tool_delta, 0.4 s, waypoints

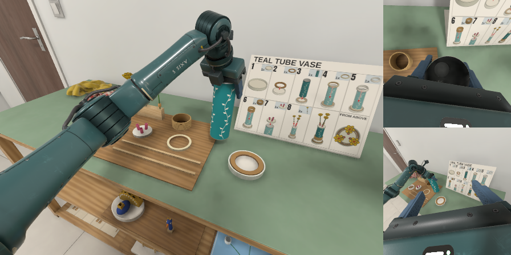R 378 -39 137, -26 29 92, 96 -4 29, 110. L 114 216 519, 33 85 41, 78 1 -63, 67. Base. Head 14 34. Camera 417, 0 56 83, 100 0 0

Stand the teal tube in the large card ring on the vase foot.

R500500500 L461589468487498521494 B500500500
